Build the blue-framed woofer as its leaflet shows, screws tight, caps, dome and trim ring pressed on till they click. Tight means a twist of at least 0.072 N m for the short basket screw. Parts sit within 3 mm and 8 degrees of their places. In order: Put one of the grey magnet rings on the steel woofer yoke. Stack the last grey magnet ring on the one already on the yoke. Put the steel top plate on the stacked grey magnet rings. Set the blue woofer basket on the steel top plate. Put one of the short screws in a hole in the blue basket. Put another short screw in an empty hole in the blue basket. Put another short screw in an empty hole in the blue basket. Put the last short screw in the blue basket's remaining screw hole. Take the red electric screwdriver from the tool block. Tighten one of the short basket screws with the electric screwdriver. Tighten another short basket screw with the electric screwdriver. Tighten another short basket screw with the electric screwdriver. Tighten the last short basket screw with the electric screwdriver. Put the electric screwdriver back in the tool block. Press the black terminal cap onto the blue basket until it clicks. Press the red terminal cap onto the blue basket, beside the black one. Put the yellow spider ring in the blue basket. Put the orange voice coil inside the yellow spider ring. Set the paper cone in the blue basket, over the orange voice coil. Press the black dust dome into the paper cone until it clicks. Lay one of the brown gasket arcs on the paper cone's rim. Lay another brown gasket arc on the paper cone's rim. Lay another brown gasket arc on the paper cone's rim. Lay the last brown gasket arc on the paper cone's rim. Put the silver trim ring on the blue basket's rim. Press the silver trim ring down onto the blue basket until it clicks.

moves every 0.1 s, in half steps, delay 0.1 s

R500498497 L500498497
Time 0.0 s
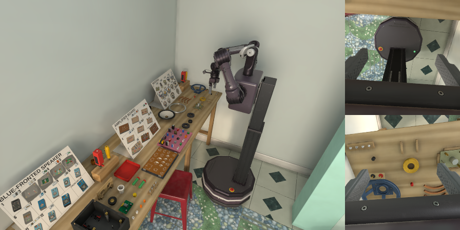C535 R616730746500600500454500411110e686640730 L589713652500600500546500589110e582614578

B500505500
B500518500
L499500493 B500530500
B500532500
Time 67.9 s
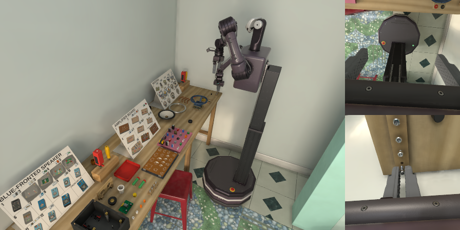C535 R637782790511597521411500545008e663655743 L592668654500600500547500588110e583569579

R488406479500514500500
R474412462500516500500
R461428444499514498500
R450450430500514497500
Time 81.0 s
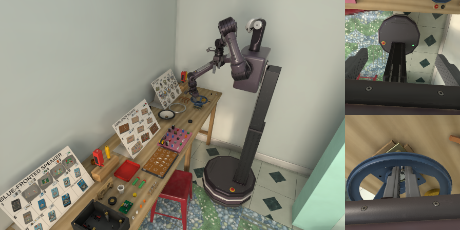C535 R563776709520597513448499586008e609665706 L592668654500600500547500588110e583569579

R502498499
R502500499
R503506497
R506512498
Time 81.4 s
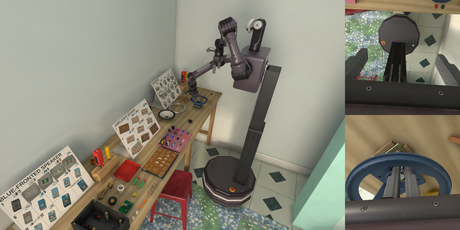C535 R563776709520597513449499586008e609665706 L592668654500600500547500588110e583569579

R507514499
R506514501
R504512499
R504508499
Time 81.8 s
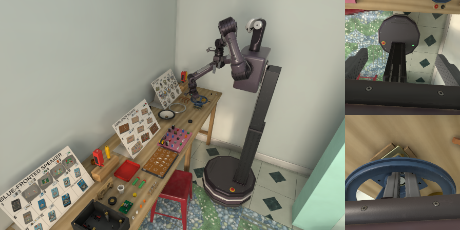C535 R564779709521597513448500586008e609667704 L592668654500600500547500588110e583569579

R503504497
hold
hold
hold
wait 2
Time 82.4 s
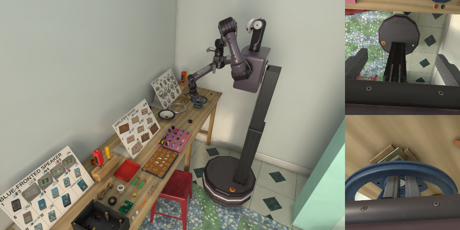C535 R564781709520597513448499586008e608668703 L592668654500600500547500588110e583569579

R506498501
hold
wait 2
R504498499500500500510
hold
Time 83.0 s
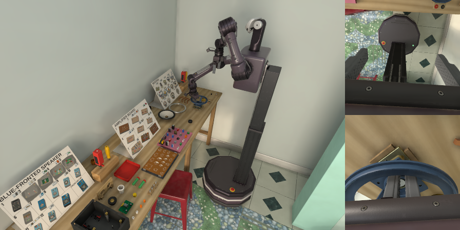C535 R564781709520597513448500586008e609668703 L592668653500600500547500588110e583569579

hold
hold
hold
hold
R503490497
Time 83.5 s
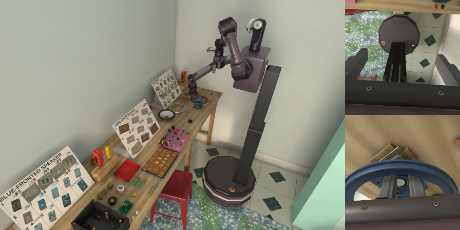C535 R564781710520597513448500586018e609668703 L592668654500600500547500588110e583569579

R503480497
R508460504
R517436514500498503500
R534432532497496505500
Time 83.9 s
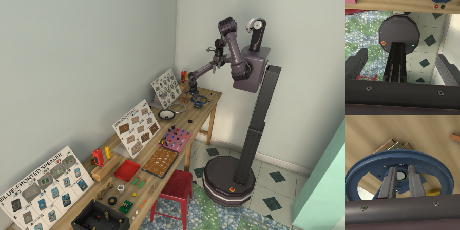C535 R565775710520597513448499586018e610665707 L592668653500600500547500588110e583569579

R553444552495494507500
R568464563495496504500
R573482569495496504500e569470565
R574494571497494505500
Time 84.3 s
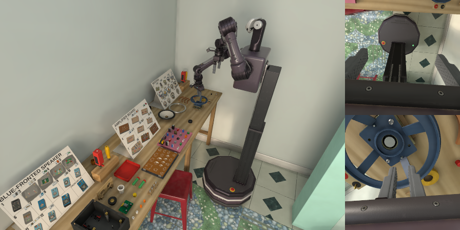C535 R576764722515598511445500584018e623655727 L592668654500600500547500588110e583569579

R571496571497494505500
R574498571497496505500
R574498571497496505500
R574498571495496504500
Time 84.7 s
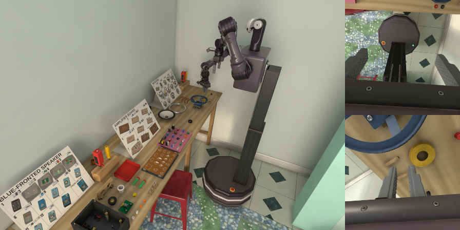C535 R593764739511599508442499581018e641650739 L592668654500600500547500588110e583569579

R573498569495494504500
R573498569497494505500
R573498569497496505500
R573498569497496505500
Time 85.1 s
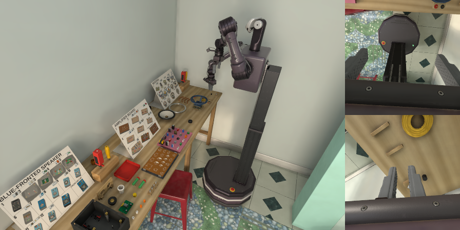C535 R609764755507600505439500579018e658647744 L592668654500600500547500588110e583569579

R573500569497494505500
R573506572497494505500
R573514569497496505500
R560532557495496504500
